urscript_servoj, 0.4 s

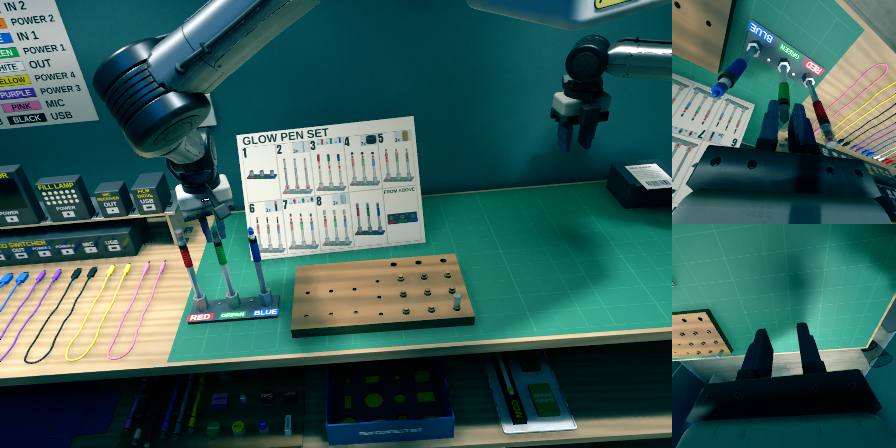R joints -25 32 -19 125 18 -89 55, 210 -260 249, 0 0 -100, -39 -92 0, 32. L joints 28 58 -64 78 64 -56 -167, 415 468 206, 0 0 -100, 14 99 0, 15. Torso joints 703. Base. Camera -465 608 770, 75 -34 -56, -47 -88 -9
servoj([-0.4432, 0.5513, -0.3248, 2.1836, 0.3165, -1.5582, 0.9518]) # right
rq_move(167) # right
servoj([0.4937, 1.0046, -1.1218, 1.3597, 1.1170, -0.9849, -2.9214]) # left
rq_move(214) # left
set_torso([0.703])
set_base([0.000, 0.000, 0.0000])

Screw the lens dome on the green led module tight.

servoj([0.4917, 1.0042, -1.1186, 1.3596, 1.1164, -0.9859, -2.9031]) # left
rq_move(184) # left
